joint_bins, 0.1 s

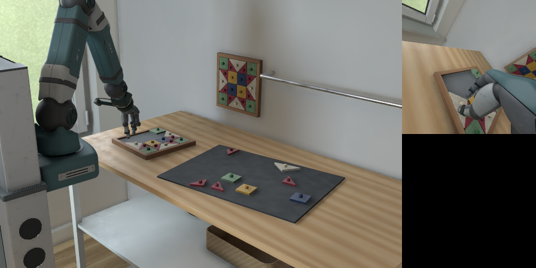R joints -29 19 136 -12 0, 441 226 68, 0 0 -100, 88 48 0, 13, tips 15 27 125, 15 66 125, 7 44 75. Torso joints 572. Base. Camera -488 -1322 710, 60 73 -34, 77 -64 0

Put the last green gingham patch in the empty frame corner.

137 125 127 132 128 35 128 128 128 128 128 128 128 128 128 128 128 128 128
